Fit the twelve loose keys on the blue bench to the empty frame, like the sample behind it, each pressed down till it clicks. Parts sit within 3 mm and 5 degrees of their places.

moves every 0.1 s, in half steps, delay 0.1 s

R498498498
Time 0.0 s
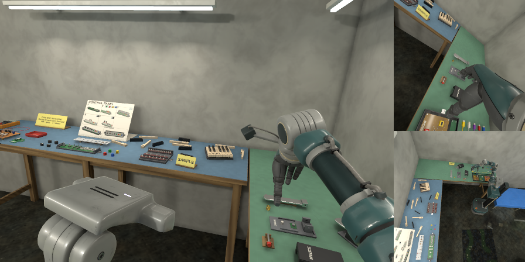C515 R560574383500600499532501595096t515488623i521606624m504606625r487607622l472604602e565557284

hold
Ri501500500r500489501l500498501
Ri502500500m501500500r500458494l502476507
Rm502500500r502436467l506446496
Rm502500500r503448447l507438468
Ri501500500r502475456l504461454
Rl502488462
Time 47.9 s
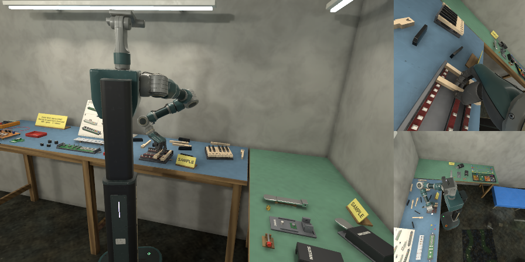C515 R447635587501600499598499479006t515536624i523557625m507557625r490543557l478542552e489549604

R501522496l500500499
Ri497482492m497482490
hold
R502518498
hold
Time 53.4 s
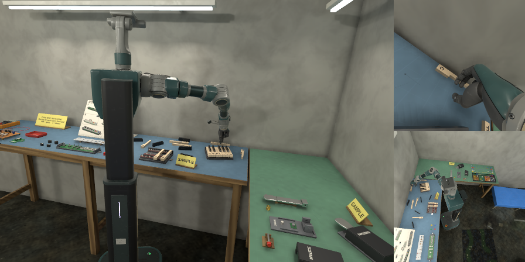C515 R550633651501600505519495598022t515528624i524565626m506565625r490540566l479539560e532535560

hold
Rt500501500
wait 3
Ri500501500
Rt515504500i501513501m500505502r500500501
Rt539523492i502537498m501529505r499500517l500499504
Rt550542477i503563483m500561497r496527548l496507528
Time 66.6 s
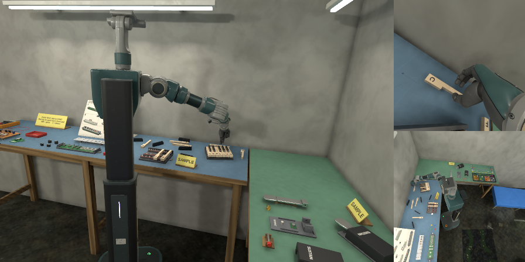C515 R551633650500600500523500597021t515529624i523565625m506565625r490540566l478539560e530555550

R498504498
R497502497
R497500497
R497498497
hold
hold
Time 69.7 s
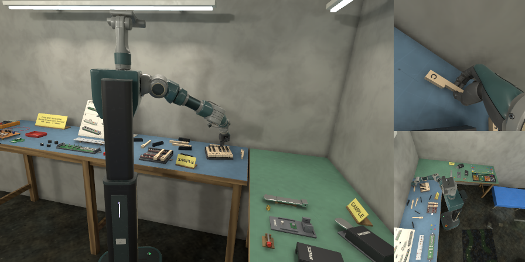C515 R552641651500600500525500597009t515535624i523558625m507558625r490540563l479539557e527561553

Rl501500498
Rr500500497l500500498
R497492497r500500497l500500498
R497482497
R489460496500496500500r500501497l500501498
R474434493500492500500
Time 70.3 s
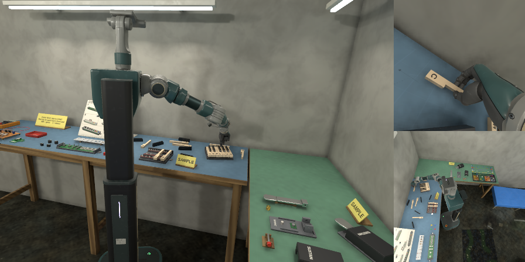C515 R552639651500600499525501597009t515534624i523558625m506558625r491540559l479540554e527560553

R446430487500484500500
R414450480500474500500m500494498r499501499l500501499
R386476474500464500500
R368490470500460500500
R361496465500458502500r500501499l500501499
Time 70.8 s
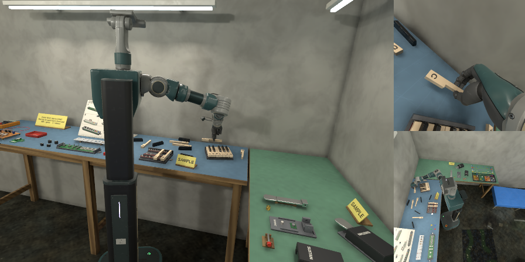C515 R536628648500600500507500600009t515534624i523558625m506558625r490541557l478541552e533548547

R360498459500456502500
R361500455500454500500
R363500452500454500500
R366500448498456502500
R367498445498456502500
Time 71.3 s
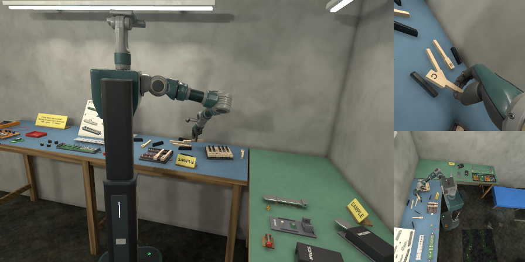C515 R499627637501600500466500594009t515534624i523558625m506558626r490542556l478542551e535543545

R368500441500456500500
R372500438500456500500
R375500435500456500500
R379498434500456502500
R380500430498456502500
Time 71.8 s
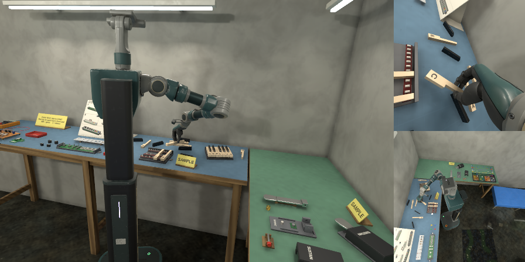C515 R470627623501600500436501577009t515534624i523558625m506558626r490542556l478542551e533550545

R384500429498456500500
R388500428500456500500
R392498428500456500500
R403500429500460500500
R414500437500464500500
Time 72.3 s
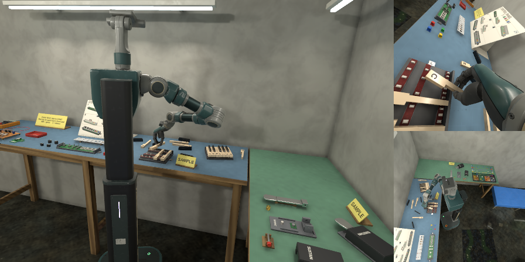C515 R439627604501600500410501544009t515534624i523558625m506558626r490542556l478542551e527563547

R431500446498470500500
R443498455498476500500
R459502464500482502500
R472506475500488502500
R484512485500492500500
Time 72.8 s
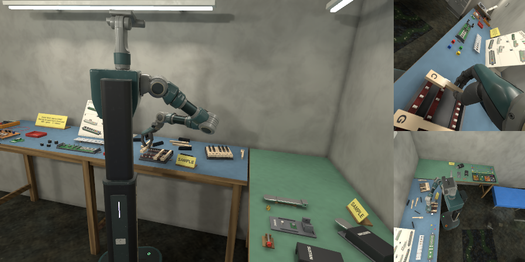C515 R425627594501600500403500524009t515534624i523558625m506558626r490542556l478542551e520573551

R490516492
R495514495
hold
hold
R500500498
hold
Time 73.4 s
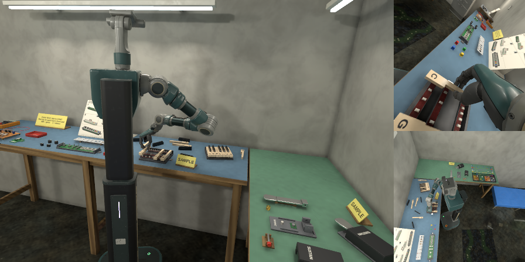C515 R423630592500600500402500521009t515534624i523558625m506558626r490542556l478542551e518576550

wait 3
R500500500
hold
hold
R498500498
hold
hold
R498504500500498502500
R498508502499498504500
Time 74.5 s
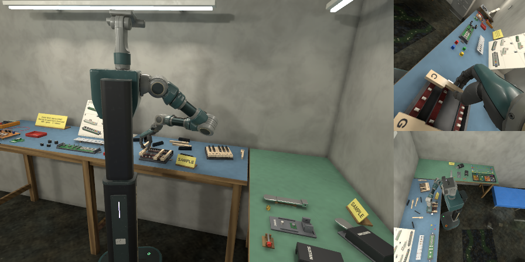C515 R424630592500600500402500521009t515534624i523558625m506558626r490542556l478542551e518576550

R498512502499498504500
R498512498
R497510497
R497508497
hold
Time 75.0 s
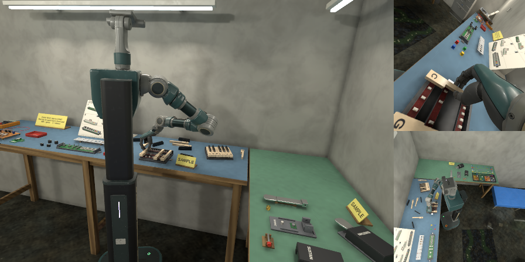C515 R423633593498600500402498519009t515534624i523558625m506558626r490542556l478542551e518576550

hold
hold
R500506498t503521492i499490497m499489495r500500501l501499501
R499508496t505533484i497484494m499483491
R499512496t505536481i497482492m499481489r500501500
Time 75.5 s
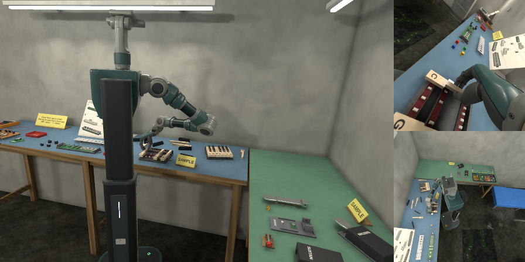C515 R423633593498600500402498519008t515535624i524558625m506558625r490542556l478542551e518576550

R499516496i496481492l500500499
R499520496t505535482m499480489
R499520496
R500518498
Ri500481491m500482490
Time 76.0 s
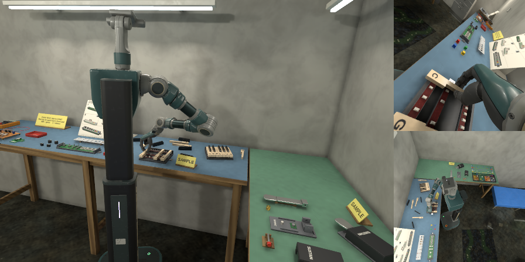C515 R423635592498600500402498519007t514536623i521558625m505558625r490543556l478541551e518576550

hold
hold
Ri494483492
R499514494t501520493i496491497m498491496
R499508494t499500500i499500500m499500500
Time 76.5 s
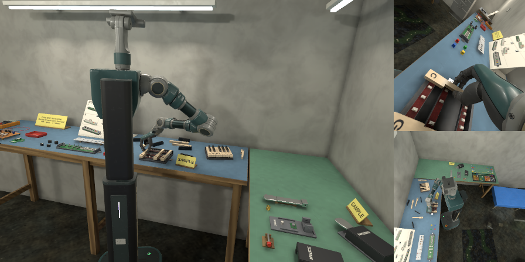C515 R423635593497600501402497520006t516534624i528556624m507556624r490543556l478541551e518576550

R499504494t500499500i501501500m500501500
R499500496t500499500i501502500m501502500
R499492496t500499500i501502500m500502500
R499480496t500498500i500503500m500503500
R497468505t500496500i500505500m500505500r500499502l500499501
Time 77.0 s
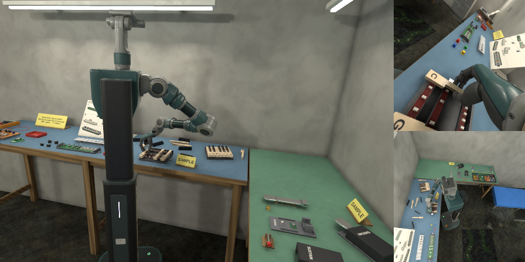C515 R423635593498600500402498519012t515532624i527559625m507559625r490543556l478541551e518576550

R496462517t500497500i498505500r500497503l500499503
R489468543m500503501r500498506l501497504
R485482573i498502500m499502501r500500505l501499505
R479494601500498498500r500500504
R476500616i499500500l500500502
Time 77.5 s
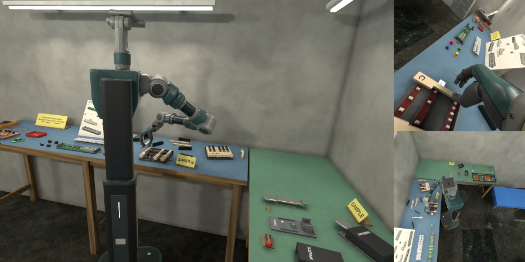C515 R422628601498600500402498519021t515529624i525565625m507564625r490541561l479539555e516576556

R476498622502498498500r500500502l500500502
R477498618r500500502
R479498607502498500500l500500502
R482500594r500500502
R484500577r500499501
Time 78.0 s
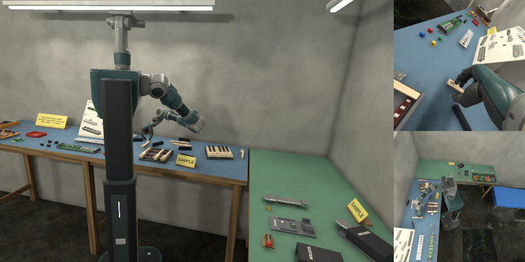C515 R417628628499600499402500518021t515528624i524565625m506565625r490541565l478539558e501581574

R487500560502500498500
R491510541
R495526526
R497534513
R499528504
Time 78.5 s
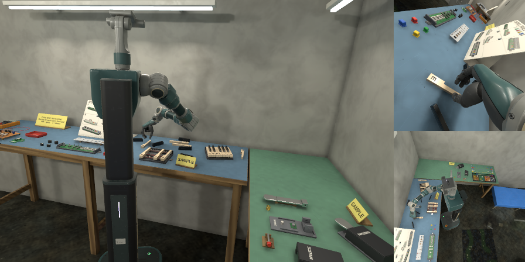C515 R414630645500600500401500517021t515528624i524565625m506565625r490540566l478539559e491581582

R498516498
R499506496500498500500
hold
R498498498500500500500
hold
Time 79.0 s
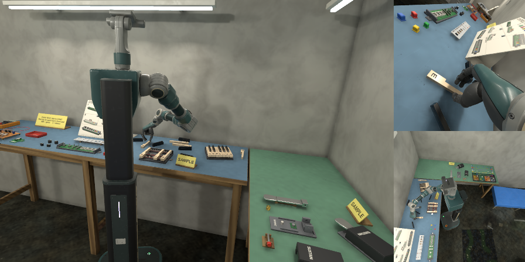C515 R414635646500600499401500516021t515528624i524565625m506565625r490540566l478539559e490582582

hold
hold
R498508498
R496516499
R495522497502502500500
R495522497t500503500i500498500m500497500
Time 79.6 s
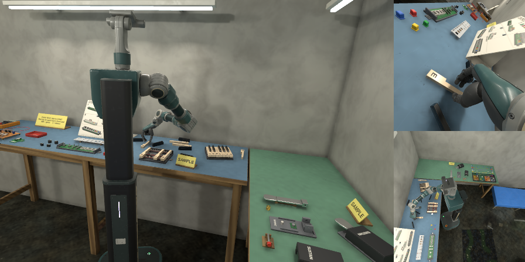C515 R414637646500600499401500517021t515528624i524565625m506565625r490540566l478539559e489583582

R495520497t500505500i500496500m500495500
R498514498m500495500
R498508498t500504500i500496500m500495500
R500504498t500504500i500496500m500495500
Rt500499500i500496500m500499500
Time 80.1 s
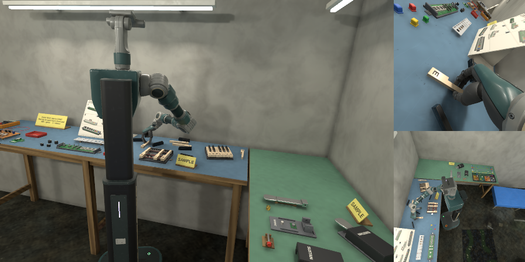C515 R413640646500600500402500517012t515533624i524561625m506560626r490540566l478539559e488584581

Ri500496500
Rt500505498i499499499m500497498
Rt501512497i499498499m500494498r500501498l501501498
Rt501516495i498496498m500493497r500500497
Rt501514496l501501497
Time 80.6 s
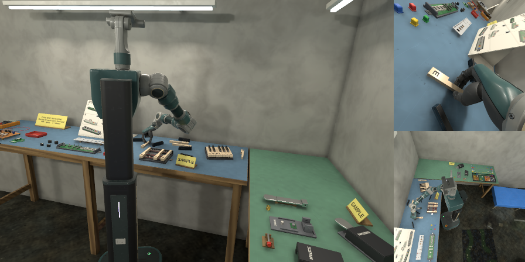C515 R413641646500600500402500518009t515534624i524559625m506558625r490540565l479539558e488584581

R498500498r500500497
Rt501512496m499493497r500500497l500500498
Rl500500498
R498494498r500500497l500500498
R499482496
R503462487r500501497l500501498
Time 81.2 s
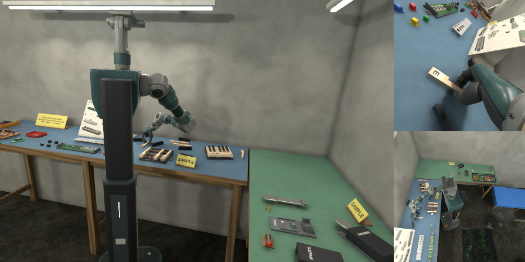C515 R413640646500600500402500517009t515535624i523559625m506558625r491540560l479540554e488584581

R510438469
R522434442
R534452413i500494498r499501498l500501498
R545476388498502500500
R549492377
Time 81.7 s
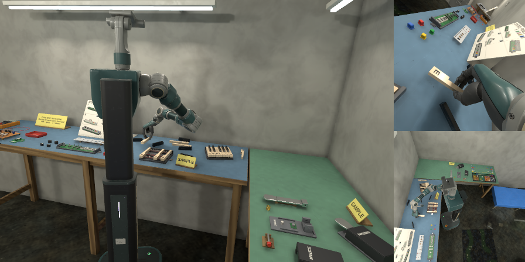C515 R417629638500600501402500518009t515535624i523559625m506558625r491541558l479541552e499581576

R550498374i499495498r500502499
R547502379
R543500388498502500500
R539500399
R532500415
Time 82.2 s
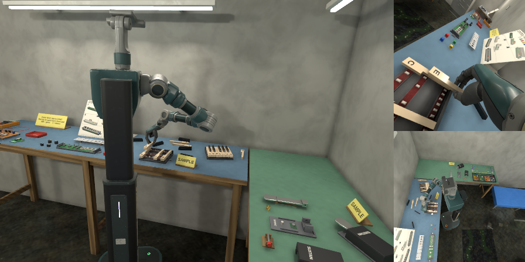C515 R429627608500600500402500519009t516535624i524559625m506558625r490543556l478542551e520572556

R524500433500500500500
R518502453
R511508467
R506512480
R500516490
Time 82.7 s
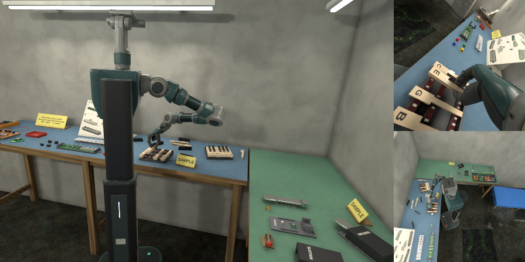C515 R437628591500600501402499520009t516535624i524559625m506558625r490543556l478542551e528561547

R499514496
R498508498
hold
R498500498
hold
hold
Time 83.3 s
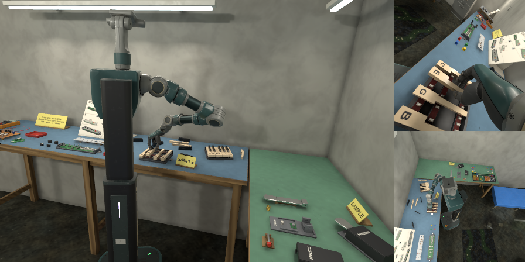C515 R437630590500600500402500520009t516535624i524559625m506558625r490543556l478542551e528561546

R498504498500496502500t500512497
R500510500501494504500
R500514500501496504500
R500514498500498502500
R497510497
R498508498
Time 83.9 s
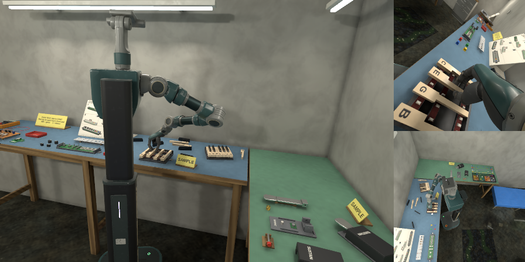C515 R437633590497600500401497517009t515535625i524559625m506558625r490543556l478542551e528562546

hold
hold
hold
R500504498t501521492i498491497m500489495r500499501l500500501
R500508498t503533484i497485494m499483491
R500512498t504536481i497483493m499482490r500500501
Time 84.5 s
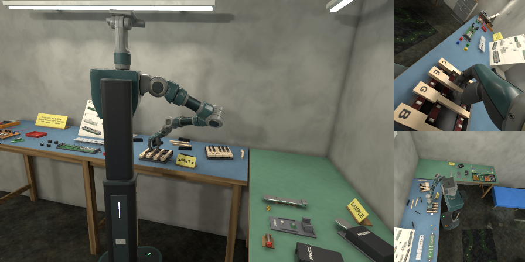C515 R437634590497600501401497517008t515535624i523558625m506558625r490543556l478542551e528562546

R500516498i497482493m500481490
R500520500r500501499
R498520500l500500499
hold
R500516500t505537481
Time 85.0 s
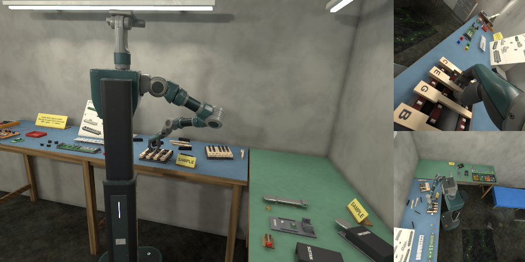C515 R437635590497600501401496517007t515535624i523557625m504557625r490543556l478542551e527563546

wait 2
R500510500t502520493i498491497m501491496
R500504500t500500499i500499500m500499500
R500500500t500499500i500501500m500501500
R500496500t500499500i500501500m500501500
R500486500t500499500i500502500m500502500
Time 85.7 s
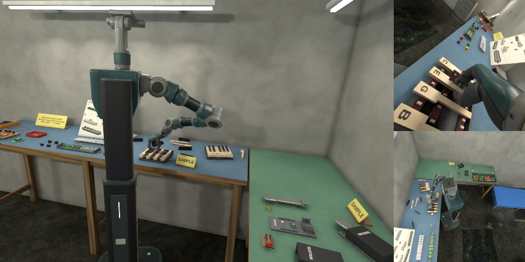C515 R437635590497600500401497517011t515533624i523559625m504558625r490543556l478542551e527563546

R500474500t500500499i500500499m500500499
R506464509500508500500t500495500i500505500m500505500r500499502l500499501
R513462524500518500500t500496500m501505500r500498504l501498504
R527474549500534500500t500497501i500504501m502505501r500497505l501497504
R541488575500548498500m502502500r500498506l501499505
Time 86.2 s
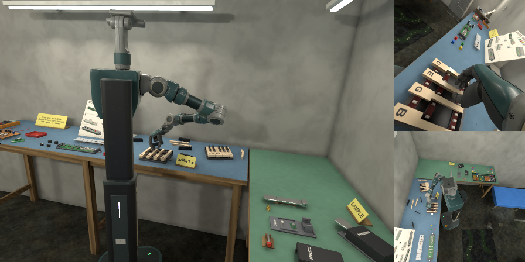C515 R439628593497600501403497524020t515529624i523564625m504563625r490542558l478540553e529559546

R554498595500562498500r500500504
R560498606500568498500r500500504l500500502
R561500609500572500500l500500502
R563500611502574498500
R561500611502574498500r500500502l500500502e467562501
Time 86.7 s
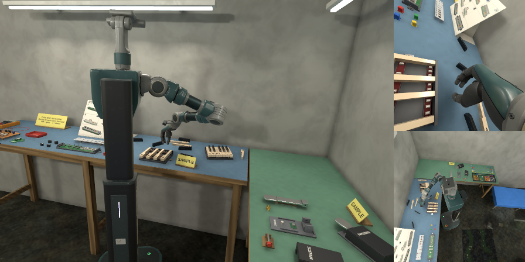C515 R454628619498600500431498572021t515529624i523564626m506565625r490540565l478539558e529559546

R561498611500572498500
R561498608500570498500l501500501
R557498602500568498500
R550498589502560498500
R541498577502552498500
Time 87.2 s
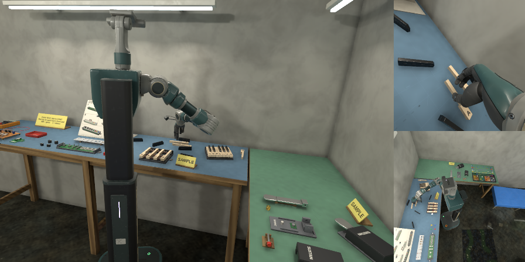C515 R469628646499600500485500599021t515529624i523564626m506565625r490540566l479539559e519575550

R534498560502540498500
R524502546500530498500
R517516529500520498500
R508530519500514500500
R503530505
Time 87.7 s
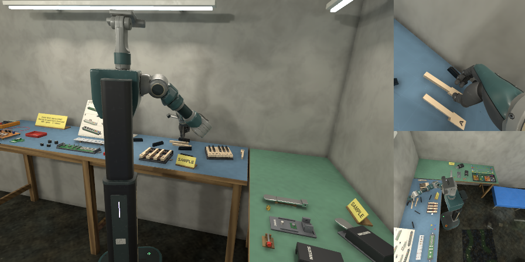C515 R477630659500600500513500599021t515529624i523564626m506565625r490540566l479539559e510582559

R498520502502502500500
hold
hold
R499498496
hold
hold
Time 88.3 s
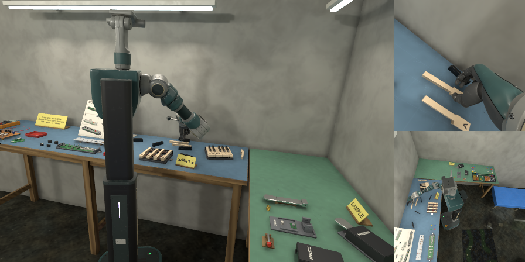C515 R477634660500600500515500599021t515529624i523564626m506565625r490540566l479539559e507584559

hold
R482506502
R468516505
R466522505
R476524503500502498500t500503500i500496500m501497500
R488520501t500506500i500494500m501495500
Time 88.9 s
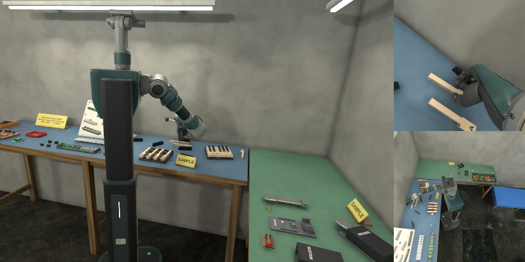C515 R473636661500600500515500599021t515529624i523564626m506565625r490540566l479539559e504586560

R496516499i500494500
R500508498t500505500i500494500m500495500
R498504498t500500499i500499500m500495500
Rt500502499i500498499m500499500
Rt501507498i499496498m499498499r500500499
